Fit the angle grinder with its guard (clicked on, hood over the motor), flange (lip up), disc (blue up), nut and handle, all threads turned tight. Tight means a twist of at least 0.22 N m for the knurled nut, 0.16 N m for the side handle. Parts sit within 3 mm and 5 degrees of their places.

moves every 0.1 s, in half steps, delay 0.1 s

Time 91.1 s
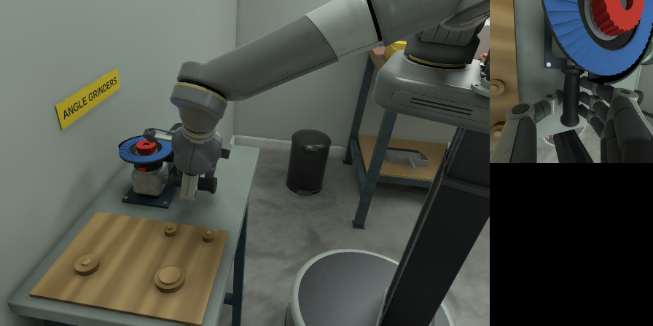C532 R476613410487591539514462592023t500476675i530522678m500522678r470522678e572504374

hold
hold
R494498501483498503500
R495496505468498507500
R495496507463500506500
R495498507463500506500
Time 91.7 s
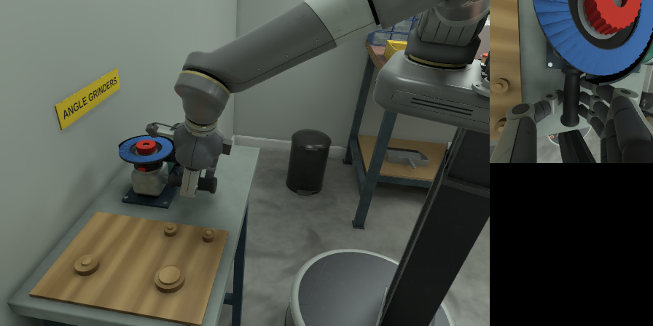C532 R476613410485594532514470594023t500476675i530523678m500523678r470522678e570497377

R495498507463500506500
R495498505461500506500e452428581
R495500507461500506500
R497498506464500506500
R502498502479500505500
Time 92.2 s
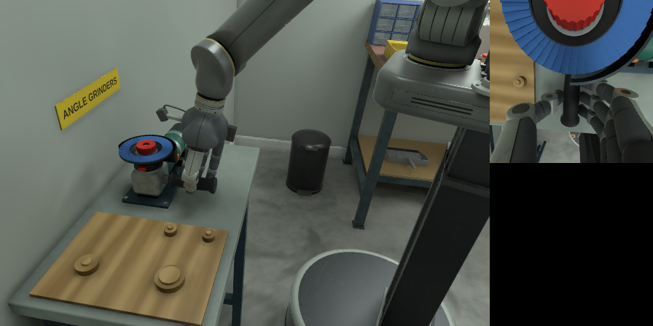C532 R476613411480598494515509598023t500476675i530522677m500523678r470522678e558477397

R506498499491500503500
R507498497
hold
hold
R502500498t500511496i500493498m500493498r500493498
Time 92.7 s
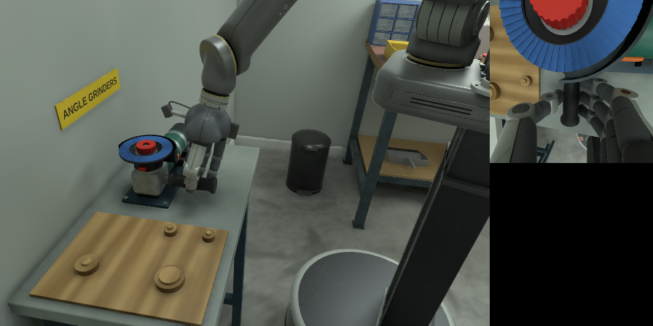C532 R476613411478596485515519597023t500476675i530522678m500522678r470522678e555472405

R500500500t500501500i500499500m500499500r500499500
Rt500498500i500502500m500502500r500501500
Rt500498500i500503500m500503500r500503500
R500500498t500497500i500504500m500504500r500504500
R500498498502500500500t500492500i500508500m500507500r500509500
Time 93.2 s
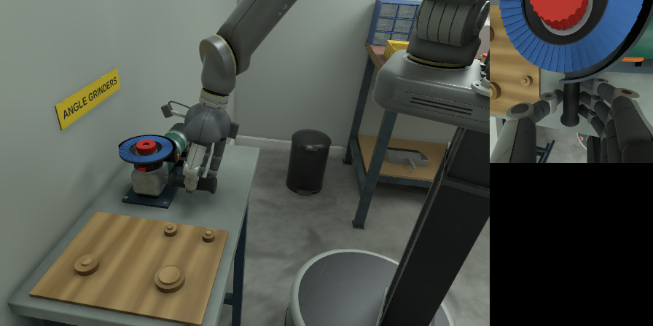C532 R476613411478596485514519597027t500474676i530524678m500524678r470524678e555472405

R500490498511500498500
R500480498519500495500i500504500r500505500
R501476496523500496500m500502500
R499476492523500496500
R495484469517500497500
